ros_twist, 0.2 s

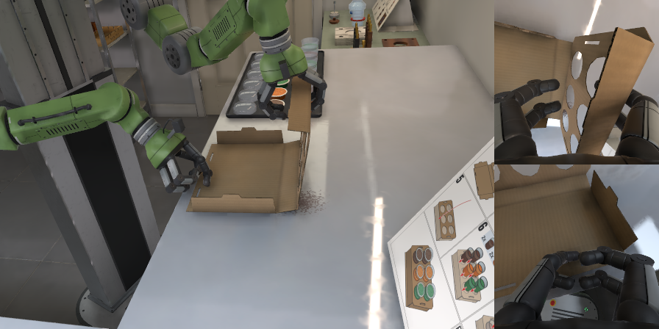R 369 -32 13, 71 13 -69, 18 -98 0, 0, tips 1 -2 144, 18 11 108, -18 11 108, -18 -11 108. L 507 145 130, 18 14 -97, 80 56 23, 46, tips 18 31 131, 18 -31 130, -18 -31 130, -18 32 131. Base. Camera 879 -559 545, -49 66 -56, 84 54 -9

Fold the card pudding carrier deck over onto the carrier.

right_twist: {linear: {x: 0.000, y: 0.000, z: 0.000}, angular: {x: 0.00, y: 0.00, z: 0.00}}
right_gripper: {position: 0.008}
right_thumb: {thumb_x: 0.000, thumb_y: 0.000, thumb_z: 0.000}
right_index: {index_x: 0.000, index_y: 0.000, index_z: 0.000}
right_middle: {middle_x: 0.000, middle_y: 0.000, middle_z: 0.000}
right_ring: {ring_x: 0.000, ring_y: 0.000, ring_z: 0.000}
left_twist: {linear: {x: -0.111, y: -0.064, z: 0.014}, angular: {x: -0.05, y: -0.23, z: 0.29}}
left_gripper: {position: 0.046}
left_thumb: {thumb_x: 0.000, thumb_y: 0.000, thumb_z: 0.000}
left_index: {index_x: 0.000, index_y: 0.000, index_z: 0.000}
left_middle: {middle_x: 0.000, middle_y: 0.000, middle_z: 0.000}
left_ring: {ring_x: 0.000, ring_y: -0.007, ring_z: -0.001}
cmd_vel: {linear: {x: 0.000, y: 0.000}, angular: {z: 0.00}}
